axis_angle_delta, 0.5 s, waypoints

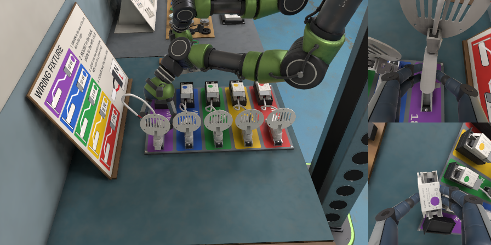R 478 -117 83, -24 15 -96, -59 76 26, 34, tips 0 -25 144, 12 26 146, -12 26 146. L 532 208 70, -3 57 -82, 99 12 5, 19, tips 0 17 145, 12 -19 146, -12 -20 146. Base. Camera 339 898 764, 12 -72 -69, -99 -14 -3

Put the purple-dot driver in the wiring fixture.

right position: 5.5 5.3 1.8; rotation: 0.22 0.09 -0.97 45.4; gripper: 1.9; thumb: 0.0 2.9 -1.3; index: 0.0 -2.6 -0.9; middle: 0.0 -2.6 -0.9
left position: 0.0 0.0 0.0; gripper: 0.4; thumb: 0.0 -2.7 -1.3; index: 0.0 2.5 -1.1; middle: 0.0 2.6 -1.2
base: 0.0 0.0 0.0
